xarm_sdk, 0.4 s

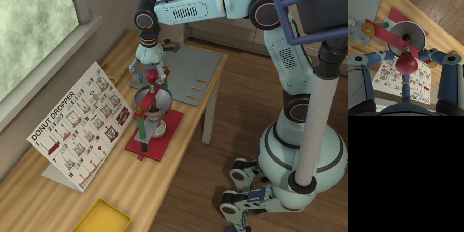R 480 96 315, 0 1 -100, -1 100 1, 57, tips 0 -36 139, 32 18 139, -32 18 139. Base. Camera 86 862 1120, 24 -60 -77, -93 -37 0
arm.set_servo_cartesian([480.4, 95.9, 314.5, 179.6, 0.1, -179.5])
arm.set_gripper_position(343)
arm.move_thumb(0.0, -36.3, 139.0)
arm.move_index(32.0, 18.2, 138.6)
arm.move_middle(-32.0, 18.2, 138.6)
base.move(0.0, 0.0, 0.0)

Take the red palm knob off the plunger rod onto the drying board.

arm.set_servo_cartesian([480.6, 96.0, 314.8, 179.6, 0.2, -179.5])
arm.set_gripper_position(268)
arm.move_thumb(0.0, -31.3, 133.0)
arm.move_index(24.8, 14.5, 132.3)
arm.move_middle(-24.8, 14.5, 132.3)
